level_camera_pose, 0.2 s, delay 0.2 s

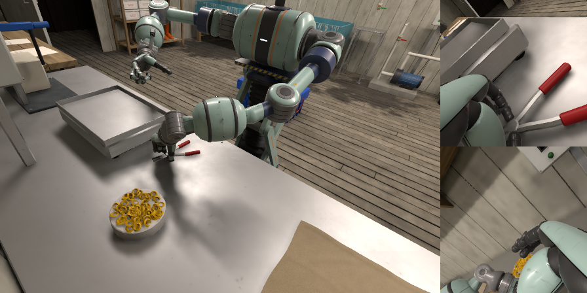R -195 284 738, 74 20 -65, -66 0 -75, 92, tips 15 -7 124, 24 100 125, 6 100 125, -10 40 66. L -150 528 604, -2 100 -2, 59 0 -80, 7, tips 18 -32 106, 18 -62 108, 6 -45 63, -10 -42 56. Camera 532, 5 61 79, 100 -8 0
R451571435574520435434500425092t500500500i500500500m500500500r500500500 L463632401498600498559500420007t500500500i500500500m500500500r500500500

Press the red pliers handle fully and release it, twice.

Rr499500500 L465626402500600500559500420000t500493497i501508496
